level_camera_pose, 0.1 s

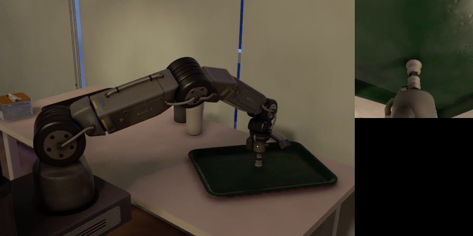R 265 660 1251, 2 100 2, -54 3 -84, 0. Base. Camera 1436, 0 37 93, 100 0 0
R566665563502600502446503416000 B500500500

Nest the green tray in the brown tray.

R566669563501600500446500416000
